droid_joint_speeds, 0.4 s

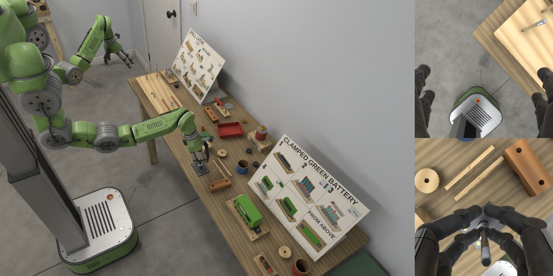R joints 11 -4 55 50 20 -98 148, 593 -339 85, 29 -23 -93, -63 -78 0, 2, tips 18 -10 144, 18 8 145, -18 11 148, -18 -12 148. L joints 33 -15 66 71 124 142 -133, 450 435 187, 17 11 -98, 72 -70 5, 126, tips 18 74 147, 18 -74 147, -18 -74 147, -18 74 147. Torso joints 817. Base. Camera 176 -1041 1113, 35 58 -74, 88 -48 4

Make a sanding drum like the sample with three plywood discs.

[0.00, 0.00, -0.02, 0.00, -0.01, 0.03, -0.01, 1.00, 0.000, 0.042, -0.023, 0.000, -0.060, -0.037, 0.000, -0.060, -0.040, 0.000, 0.060, -0.040, 0.00, 0.00, 0.00, 0.00, 0.00, 0.00, 0.00, 0.00, 0.000, 0.000, 0.000, 0.000, 0.000, 0.000, 0.000, 0.000, 0.000, 0.000, 0.000, 0.000, 0.000, 0.000, 0.000, 0.000]
